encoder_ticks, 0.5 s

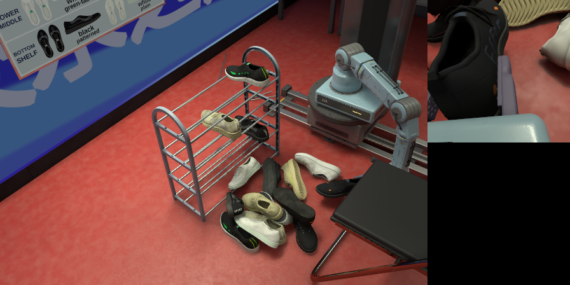R joints -64 93 -2 82 -100 98 -35, 411 276 113, 70 -70 -13, -71 -71 1, 60. Torso joints 8. Base. Camera 1731 731 1593, -50 -54 -67, -66 74 -10
1318,3112,2020,2985,910,3166,1647,60,8,0,0,2048

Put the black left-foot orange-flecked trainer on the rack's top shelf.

1377,2961,1982,3126,875,3119,1652,52,9,0,0,2048
